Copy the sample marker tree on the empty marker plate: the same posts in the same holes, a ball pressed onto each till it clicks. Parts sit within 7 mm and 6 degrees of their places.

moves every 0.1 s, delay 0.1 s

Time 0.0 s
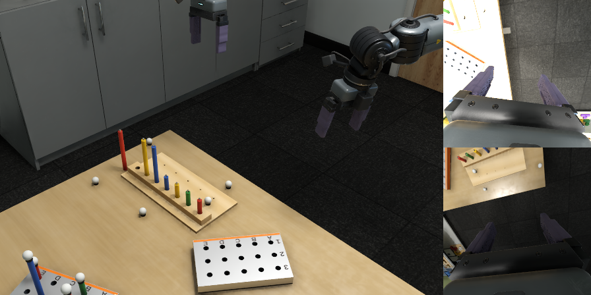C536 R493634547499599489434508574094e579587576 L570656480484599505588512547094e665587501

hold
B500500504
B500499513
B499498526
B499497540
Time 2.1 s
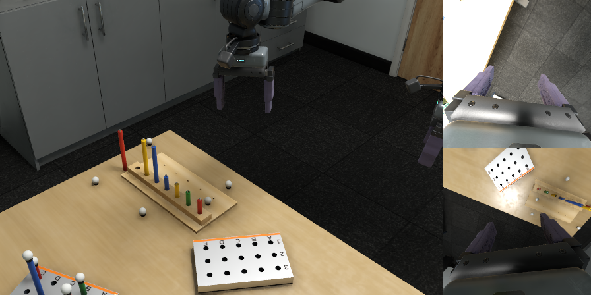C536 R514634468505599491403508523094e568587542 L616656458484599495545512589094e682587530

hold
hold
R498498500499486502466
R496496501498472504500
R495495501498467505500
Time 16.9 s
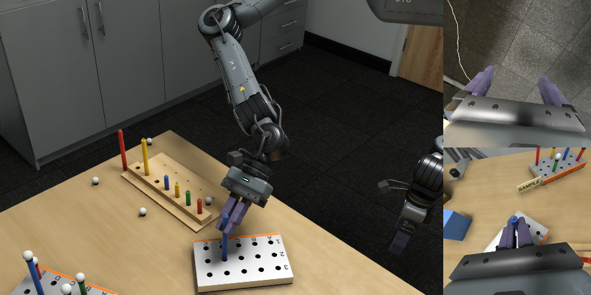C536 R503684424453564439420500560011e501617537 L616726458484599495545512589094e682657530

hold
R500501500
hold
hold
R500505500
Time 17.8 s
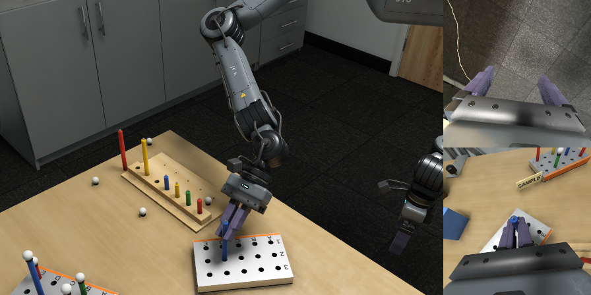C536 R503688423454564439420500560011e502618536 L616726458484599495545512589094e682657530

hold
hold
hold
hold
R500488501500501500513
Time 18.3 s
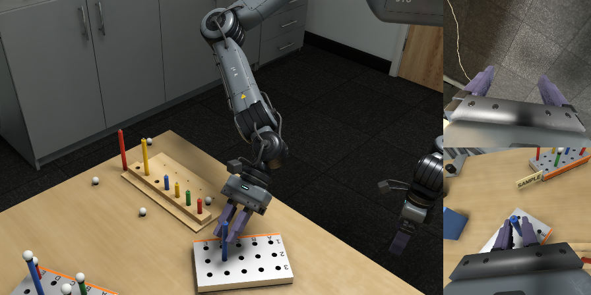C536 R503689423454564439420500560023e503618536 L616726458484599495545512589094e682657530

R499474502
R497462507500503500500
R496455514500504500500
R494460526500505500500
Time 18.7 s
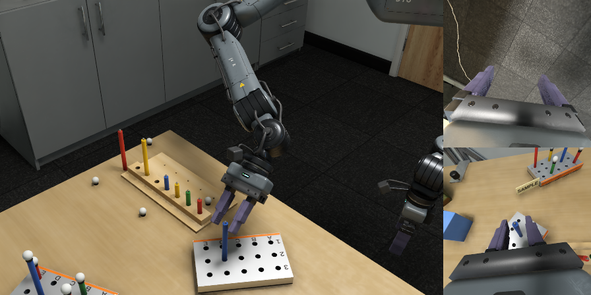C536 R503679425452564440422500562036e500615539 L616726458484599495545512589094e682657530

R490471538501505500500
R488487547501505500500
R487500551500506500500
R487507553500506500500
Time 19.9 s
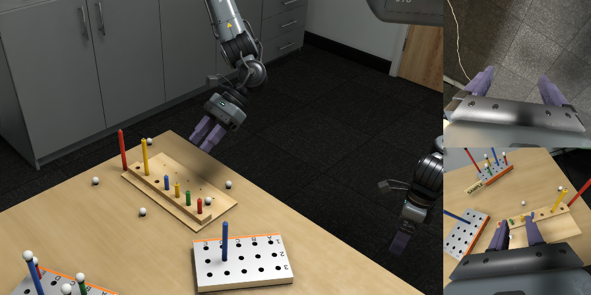C536 R486672487439564454440500580036e488572566 L616726458484599495545512589094e682657530

R475508547500506500500
R473508546500506501500
R472508545500506501500
R471508545500506500500
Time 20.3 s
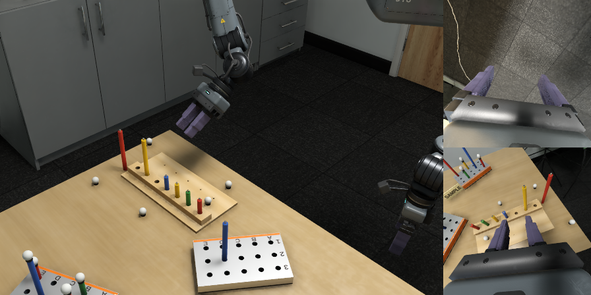C536 R476676509435564460448500585036e488563565 L616726458484599495545512589094e682657530

R470509545500506500500
R469510544500506500500
R470513542500506500500
R471522536500506500500
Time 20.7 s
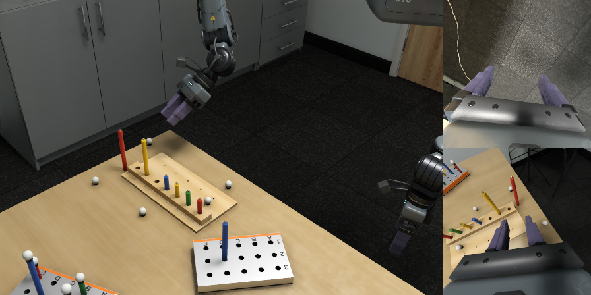C536 R462680529431564466456500590036e488560564 L616726458484599495545512589094e682657530

R472531529500505500500
R477537519500504500500
R482539509500504500500
R489532502501503500500
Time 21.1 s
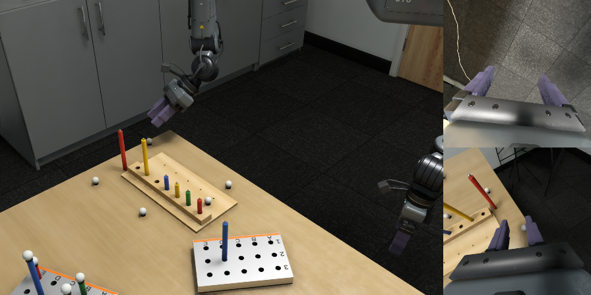C536 R449695543429564471463501593036e488575569 L616726458484599495545512589094e682657530

R494520499501502500500
R497509499
hold
R501500500
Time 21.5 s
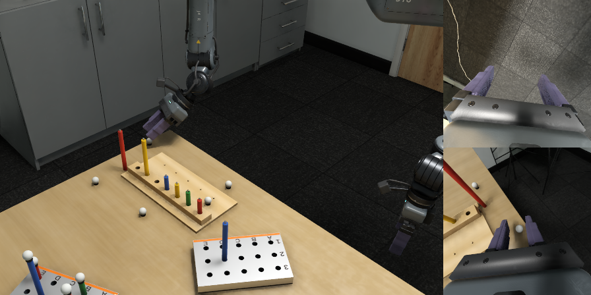C536 R447703543428564473466500594036e489581570 L616726458484599495545512589094e682657530

hold
hold
hold
R498508499
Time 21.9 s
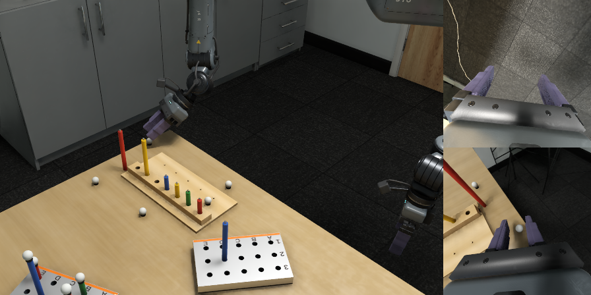C536 R447703543428564474466500594036e489580570 L616726458484599495545512589094e682657530

R496516498
R497517498
R497513499
R498507500
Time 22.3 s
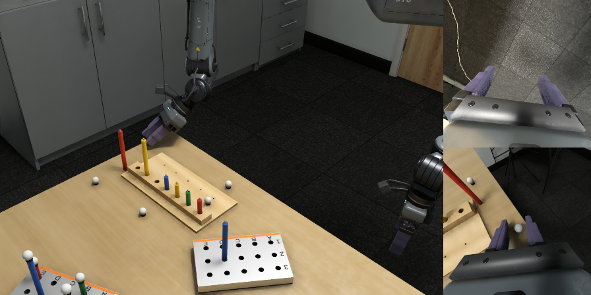C536 R445710542428564474466500594036e490587572 L616726458484599495545512589094e682657530

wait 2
R501500500500500500464
hold
R500500500
hold
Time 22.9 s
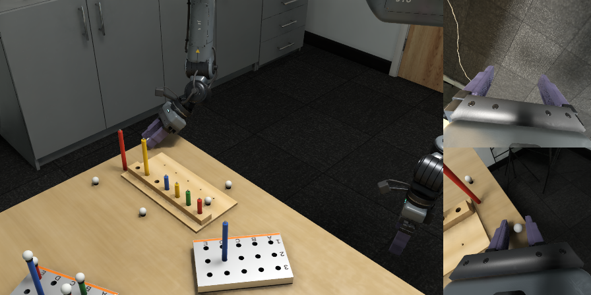C536 R445710542428564474466500594036e490588572 L616726458484599495545512589094e682657530

hold
hold
hold
hold
R501488497
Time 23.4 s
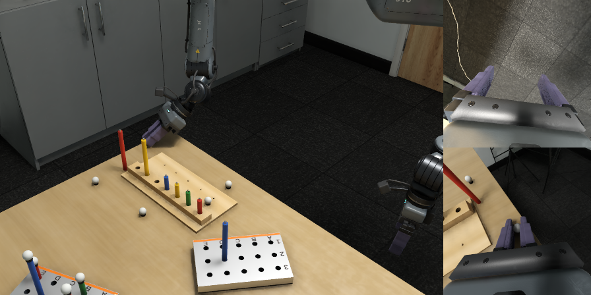C536 R445710542428564474466500594017e490588572 L616726458484599495545512589094e682657530

R504477492500499500500
R510475477500497500500
R518478462500496500500
R523481454500495500500
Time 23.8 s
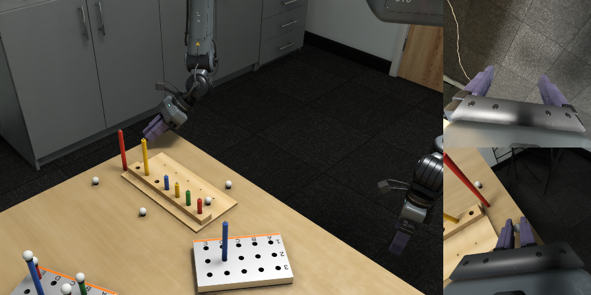C536 R448701535429564471463500593017e488578569 L616726458484599495545512589094e682657530

R524484452500495500500
R524485452500495500500
R523485453500494500500
R523485453500494500500
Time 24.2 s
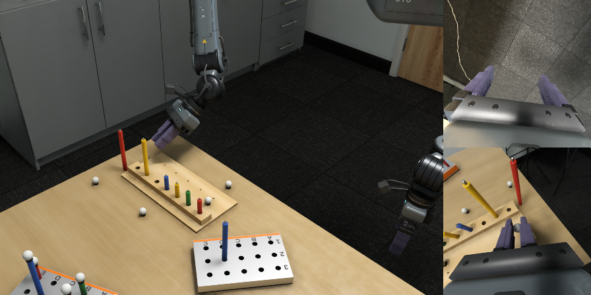C536 R458694516431564467457500590017e488577568 L616726458484599495545512589094e682657530

R524486453500494500500
R524486452499494500500
R524485452499494500500
R524485453500494500500
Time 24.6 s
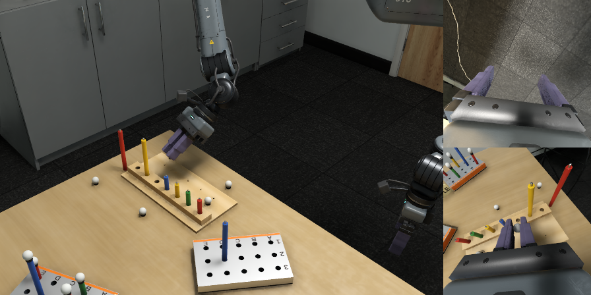C536 R468688495434564460449500586017e488580567 L616726458484599495545512589094e682657530

R524485452500494500500
R524486452500494500500
R524486453500494500500
R524485453500494499500
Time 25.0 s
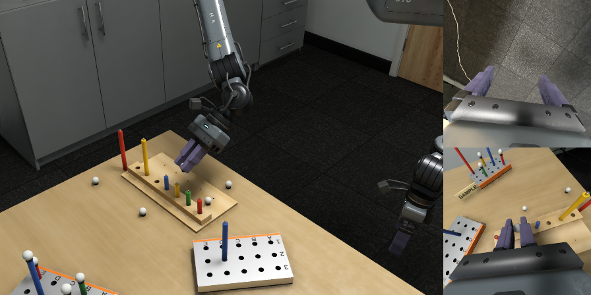C536 R480680470438564454440500580017e489592563 L616726458484599495545512589094e682657530

R523485452500494499500
R523485453500494500500
R525485453500494500500
R525486453500495500500
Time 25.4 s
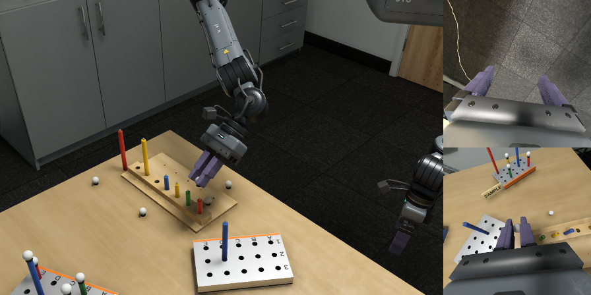C536 R489674452443564449433500575017e492602557 L616726458484599495545512589094e682657530

R524486453500495500500
R523490454499495500500
R520495459499496500500
R513504475
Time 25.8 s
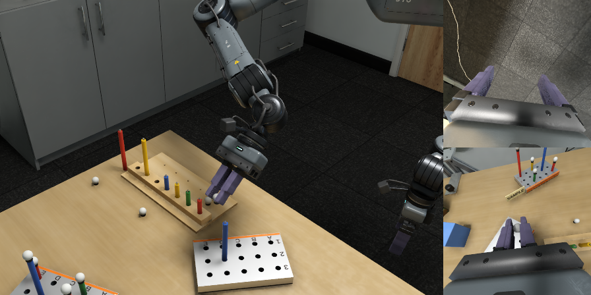C536 R500669428447564444427500569017e500616539 L616726458484599495545512589094e682657530

R506511490500499500500
R501509498
hold
hold
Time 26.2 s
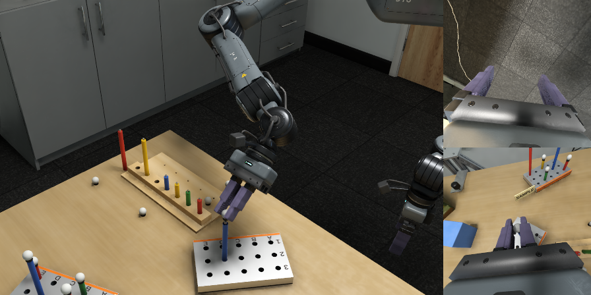C536 R503672423448564443426500568017e502617537 L616726458484599495545512589094e682657530

hold
R501503501
R501505501
R500505501
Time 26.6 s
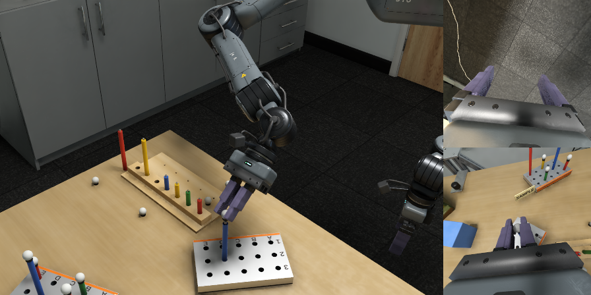C536 R503672423448564443426500568017e501617537 L616726458484599495545512589094e682657530

R499504500
R499505500
R500505500
R501503500
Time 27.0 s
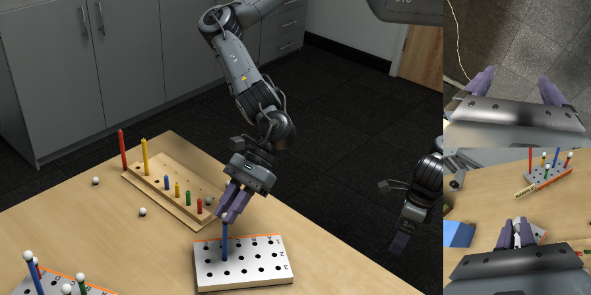C536 R503674423448564443426500568017e502617537 L616726458484599495545512589094e682657530

hold
hold
R501506502
R501509503
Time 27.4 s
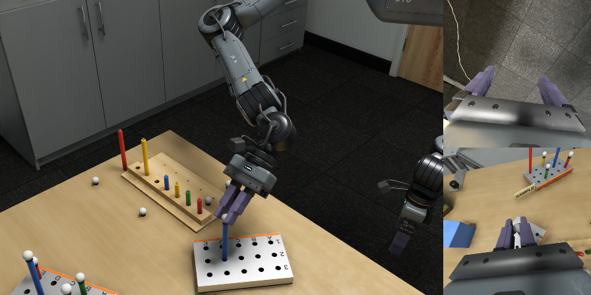C536 R503675423448563443426501568017e501617536 L616726458484599495545512589094e682657530

R502511504
R503513505
hold
hold
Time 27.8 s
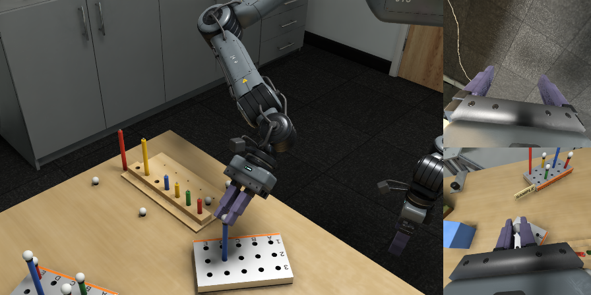C536 R503675423447562442427501568017e501616537 L616726458484599495545512588094e682657530

hold
R501507503
R500502501503499499514
R500501500
R500500500501500500500
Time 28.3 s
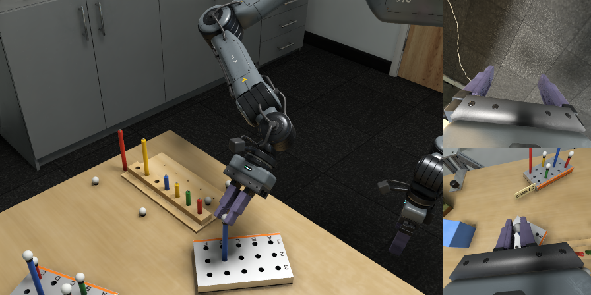C536 R503675423448564443426500567017e501617537 L616726458484599495545512589094e682657530

hold
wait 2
R500500500
hold
hold
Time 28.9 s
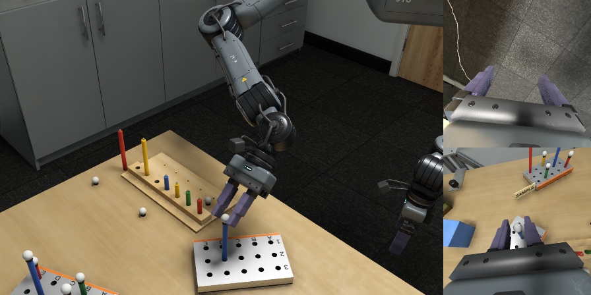C536 R503675423448564443426500567031e502617536 L616726458484599495545512589094e682657530

R502489503500500500491
R503477509
R499471520500501500500
R494471531
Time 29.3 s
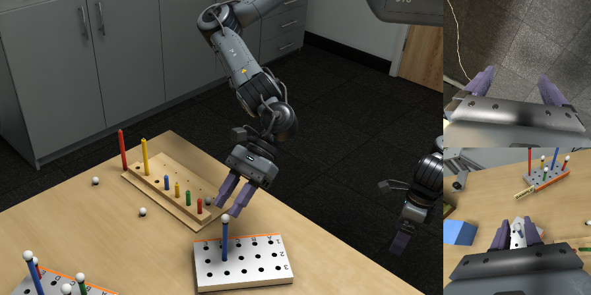C536 R504668426448564443426500568031e501616538 L616726458484599495545512589094e682657530

R486488539500502500500
R478508542
R475519542501502500500
R474523540
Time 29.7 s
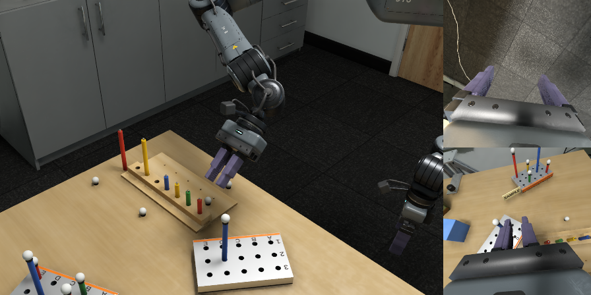C536 R497666444447564444428500569022e495608552 L616726458484599495545512589094e682657530

R475525540500501500500
R475524540500502500500
R475524540500502500500
R475525539
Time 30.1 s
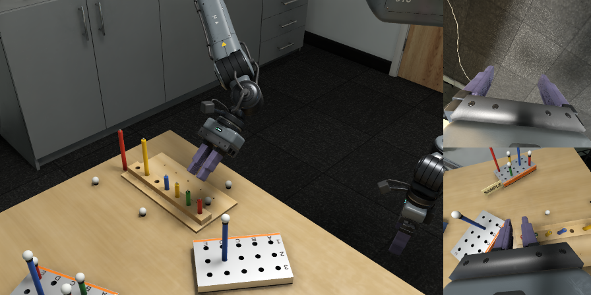C536 R486676462445564446430500571022e490593562 L616726458484599495545512589094e682657530

R476526535500501500500
R479526529
R486522518500501500500
R492517507
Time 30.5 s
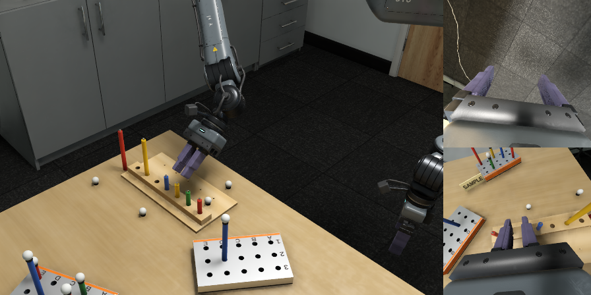C536 R475689477445564447431500572022e489588566 L616726458484599495545512589094e682657530

R497510501
hold
hold
hold
R497512498
